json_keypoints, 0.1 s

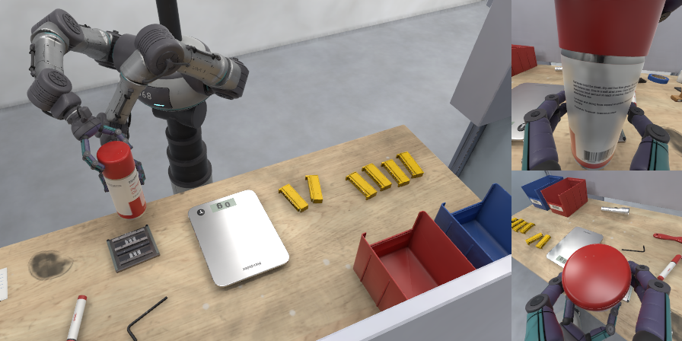R 413 119 214, 17 80 -57, 98 -21 0, 60, tips 0 -36 97, 8 35 97, -8 36 97. L 409 117 129, 72 69 -10, 69 -72 1, 59, tips 0 36 96, 8 -34 97, -8 -34 97. Camera 838 591 785, -63 -26 -73, -38 93 0
{"right": {"points": [392.1, 23.0, 283.2, 373.8, 127.4, 214.2, 451.7, 110.8, 214.4], "thumb": [0.0, -35.6, 97.0], "index": [7.6, 35.2, 97.0], "middle": [-7.6, 35.7, 96.9]}, "left": {"points": [322.5, 35.0, 141.1, 436.1, 89.0, 129.5, 381.8, 145.8, 129.0], "thumb": [0.0, 35.8, 96.3], "index": [7.6, -34.2, 97.1], "middle": [-7.6, -33.9, 97.1]}}

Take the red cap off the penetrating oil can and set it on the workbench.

{"right": {"points": [392.1, 23.9, 284.8, 381.6, 126.6, 215.9, 443.9, 113.4, 216.0], "thumb": [0.0, 4.6, 83.0], "index": [7.6, -0.1, 87.9], "middle": [-7.6, -0.6, 87.8]}, "left": {"points": [322.5, 34.7, 141.7, 430.9, 94.2, 130.0, 387.0, 140.2, 129.8], "thumb": [0.0, -5.6, 82.2], "index": [7.6, 0.5, 88.2], "middle": [-7.6, 0.6, 88.2]}}
